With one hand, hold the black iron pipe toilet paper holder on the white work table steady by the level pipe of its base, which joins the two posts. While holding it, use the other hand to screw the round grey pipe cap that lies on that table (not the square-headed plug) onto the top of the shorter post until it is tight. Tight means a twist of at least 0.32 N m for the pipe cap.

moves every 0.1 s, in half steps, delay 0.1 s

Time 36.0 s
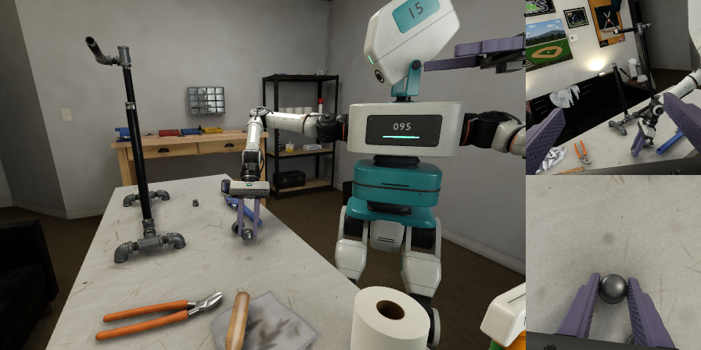C515 R486598435494582443400499509035e496512540 L605474418401507514515509598128e692533375

R526518529
R513518516
R505512507
R502506501
R500504500
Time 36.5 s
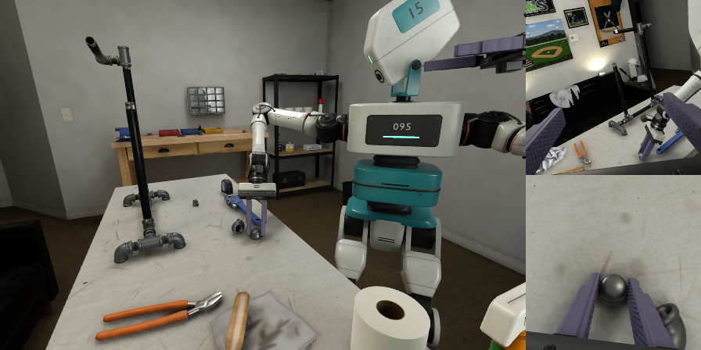C515 R491602440495582443400500509035e499508543 L605474418401507514515509598128e692533375

hold
hold
R500500500500500500512
hold
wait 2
R499492502
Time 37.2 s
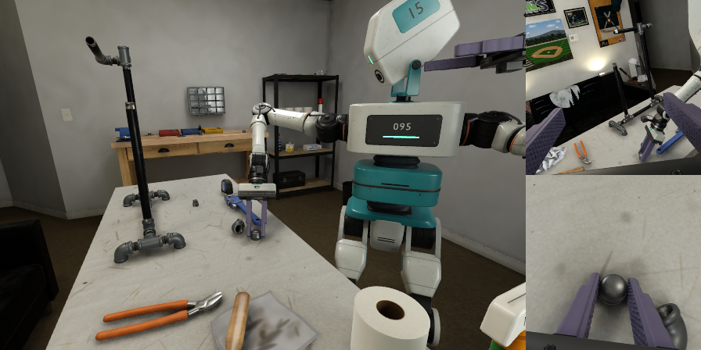C515 R491602441495582443400500509047e499508543 L605474418401507514515509598128e692533375

R499482504
R501464508
R501448511
R493436515502500501500
R479434519503498505495
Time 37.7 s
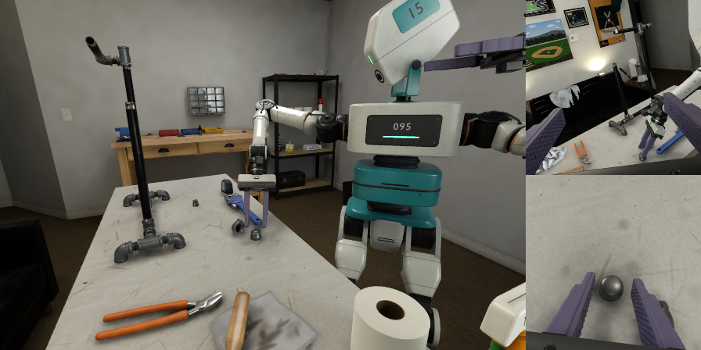C515 R490593443495582443400500509047e503504547 L605474418401507514515509598128e692533375

R458444523508496509500e522494521
R434458524514494514493
R409478526518492520500
R393494529521490525500
R384500531522490526500
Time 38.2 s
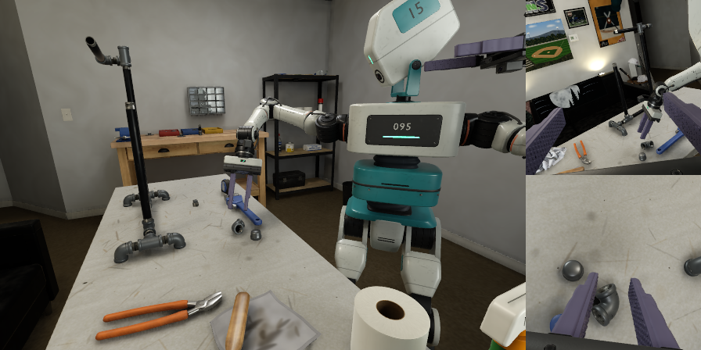C515 R470581450485588454401483501040e506502549 L605474418401507514515509598128e692533375

R381502532522492526500
R381500532521492528500
R381500532523490529500
R379500530523490529500e473526470
R381500529523492529500e473532470
